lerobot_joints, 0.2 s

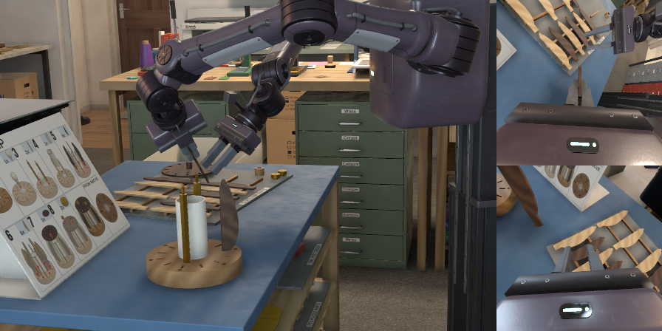R joints 94 71 -119 132 -24 -41 -88, 490 -178 116, 70 20 -68, 45 -87 21, 31. L joints 107 17 -124 69 -34 61 -91, 546 -16 187, -33 -59 -74, -89 -5 45, 4. Torso joints 772. Base. Camera 668 1697 574, -14 -96 -24, -99 15 -4
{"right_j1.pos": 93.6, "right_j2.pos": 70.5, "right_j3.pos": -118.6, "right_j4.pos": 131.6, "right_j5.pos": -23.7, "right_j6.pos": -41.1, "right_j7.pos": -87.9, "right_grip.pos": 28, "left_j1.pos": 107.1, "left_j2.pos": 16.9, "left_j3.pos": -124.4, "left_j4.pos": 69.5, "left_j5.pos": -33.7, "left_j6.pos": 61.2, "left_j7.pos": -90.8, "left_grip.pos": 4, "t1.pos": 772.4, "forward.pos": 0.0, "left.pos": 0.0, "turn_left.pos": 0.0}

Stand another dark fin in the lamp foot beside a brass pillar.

{"right_j1.pos": 95.7, "right_j2.pos": 72.9, "right_j3.pos": -114.2, "right_j4.pos": 126.5, "right_j5.pos": -39.3, "right_j6.pos": -29.7, "right_j7.pos": -70.0, "right_grip.pos": 28, "left_j1.pos": 112.5, "left_j2.pos": 23.3, "left_j3.pos": -129.6, "left_j4.pos": 76.0, "left_j5.pos": -29.8, "left_j6.pos": 61.5, "left_j7.pos": -102.3, "left_grip.pos": 0, "t1.pos": 772.4, "forward.pos": -0.1, "left.pos": 0.1, "turn_left.pos": 0.0}
